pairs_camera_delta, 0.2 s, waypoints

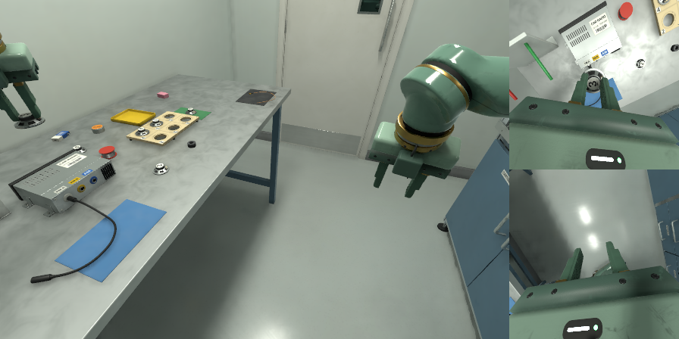R 260 29 466, 13 64 76, 86 31 -41, 44. L -452 -113 492, -12 65 75, 88 -27 38, 24. Base. Camera 461, 0 -81 -59

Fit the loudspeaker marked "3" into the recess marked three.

R: position x=+0 y=+0 z=+0 | L: position x=+0 y=+0 z=+0 grip=-11 | base forward=+10 left=-2 turn_left=+0.0
